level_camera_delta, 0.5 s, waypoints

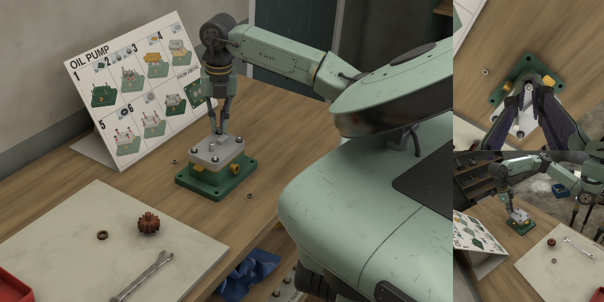R -14 736 1168, 0 100 0, 100 0 9, 11. Base. Camera 848, 1 57 82, 100 -1 0

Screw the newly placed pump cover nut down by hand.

R500500500500484500515 B500500500
